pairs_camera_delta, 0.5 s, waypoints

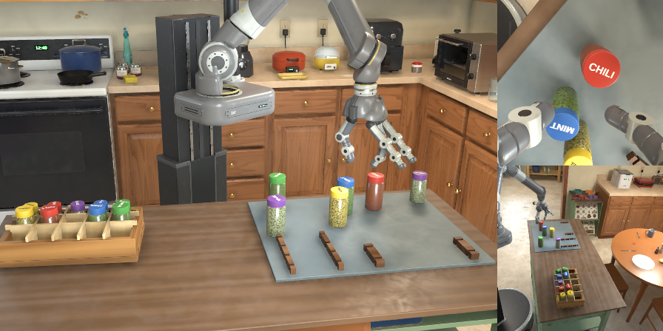R 308 -21 1493, 3 95 32, 76 18 -62, 50, tips 0 -38 176, 30 125 157, 0 35 178, -30 125 156. Base. Camera 660, 0 -94 -35

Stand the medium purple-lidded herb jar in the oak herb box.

position x=+180 y=-1 z=+58 rotation rx=+0.0 ry=+0.0 rz=-0.5 grip=+1 thumb thumb_x=+0 thumb_y=+0 thumb_z=+0 index index_x=+0 index_y=+0 index_z=+0 middle middle_x=+0 middle_y=+0 middle_z=+0 ring ring_x=+0 ring_y=+0 ring_z=-1 | base forward=+0 left=+0 turn_left=+0.0
